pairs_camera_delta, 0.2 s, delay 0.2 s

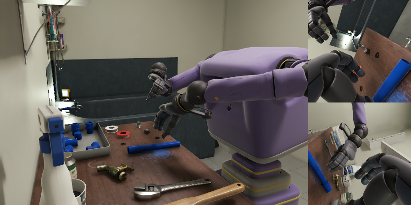R -11 -25 940, -44 81 -38, 31 -26 -91, 42, tips 17 11 105, 26 69 107, 7 69 107. L 25 94 808, -48 86 18, 34 36 -87, 39, tips 17 -13 106, 26 -67 106, 7 -67 106. Camera 1172, 0 -97 -23

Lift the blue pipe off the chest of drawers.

R: position x=+0 y=+0 z=+0 grip=-1 thumb thumb_x=+0 thumb_y=+0 thumb_z=+0 index index_x=+0 index_y=+0 index_z=+0 middle middle_x=+0 middle_y=+0 middle_z=+0 | L: position x=-1 y=+17 z=+7 rotation rx=+0.0 ry=+0.2 rz=+0.0 thumb thumb_x=+0 thumb_y=+0 thumb_z=+0 index index_x=+0 index_y=-1 index_z=+1 middle middle_x=+0 middle_y=-1 middle_z=+1
